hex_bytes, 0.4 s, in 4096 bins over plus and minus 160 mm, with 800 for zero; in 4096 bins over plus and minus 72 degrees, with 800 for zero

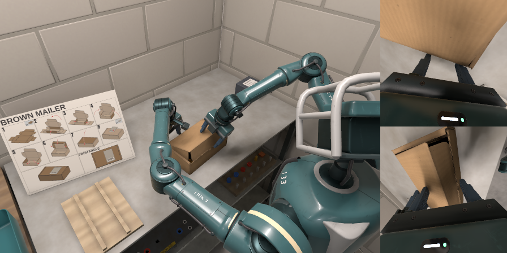R 79 721 737, -32 93 18, 64 35 -68, 76. L -77 760 776, 12 97 21, -67 23 -70, 60. Base. Camera 825, 0 67 74, 100 0 0

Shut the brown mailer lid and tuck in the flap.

81191182D69E80B7FB3CE800800800800800800745800800800
